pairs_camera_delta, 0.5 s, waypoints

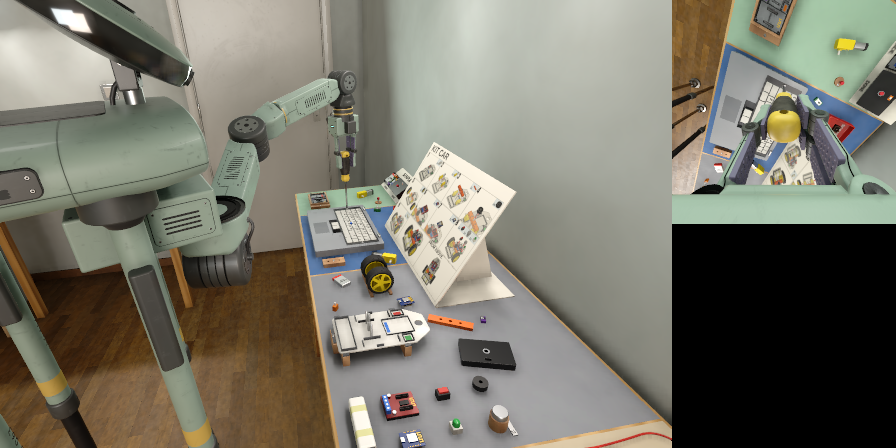R 29 -206 1239, 5 89 44, 83 -29 49, 31. Base. Camera 555, -5 -90 -44

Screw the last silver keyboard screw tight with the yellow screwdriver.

position x=+3 y=+2 z=+1 rotation rx=+3.2 ry=+59.8 rz=+29.6 grip=-10 | base forward=+0 left=+0 turn_left=+0.0
